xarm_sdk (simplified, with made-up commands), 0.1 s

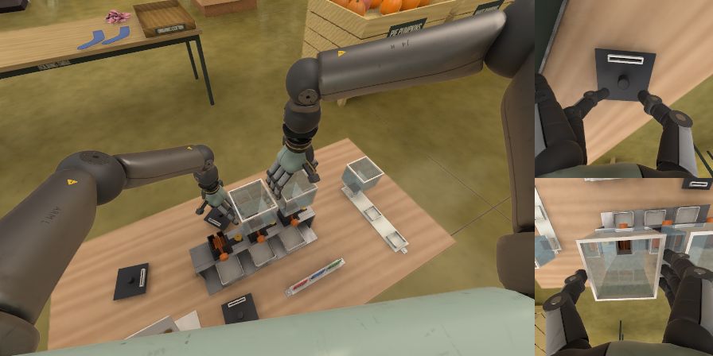R 492 -128 347, 0 -1 -100, -35 94 -1, 106, tips 0 -64 145, 23 60 147, 0 60 147, -23 60 147. L 588 134 71, 1 1 -100, 58 81 1, 41, tips 0 30 145, 23 -102 129, 0 -29 146, -23 -99 132. Base. Camera 130 -9 864, 59 -7 -80, -12 -99 0
right.set_servo_cartesian([491.6, -128.2, 347.1, -179.3, -0.4, -159.3])
right.set_gripper_position(714)
right.move_thumb(0.0, -63.8, 145.2)
right.move_index(23.0, 60.1, 147.1)
right.move_middle(0.0, 59.8, 147.1)
right.move_ring(-23.0, 59.7, 146.7)
left.set_servo_cartesian([587.8, 133.7, 70.7, 179.6, 0.1, 144.2])
left.set_gripper_position(277)
left.move_thumb(0.0, 29.9, 144.6)
left.move_index(23.0, -102.4, 129.4)
left.move_middle(0.0, -28.9, 146.5)
left.move_ring(-23.0, -98.9, 132.4)
base.move(0.0, 0.0, 0.0)

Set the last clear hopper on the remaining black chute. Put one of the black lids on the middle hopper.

right.set_servo_cartesian([491.8, -129.3, 367.3, -179.3, -0.4, -159.3])
right.set_gripper_position(811)
right.move_thumb(0.0, -69.8, 145.2)
right.move_index(23.0, 67.1, 147.1)
right.move_middle(0.0, 68.0, 147.1)
right.move_ring(-23.0, 67.7, 146.6)
left.set_servo_cartesian([587.8, 133.8, 70.9, 179.6, 0.1, 144.2])
left.set_gripper_position(281)
left.move_thumb(0.0, 30.2, 144.6)
left.move_index(23.0, -102.4, 129.9)
left.move_ring(-23.0, -102.8, 128.7)
base.move(0.1, 0.0, 0.0)
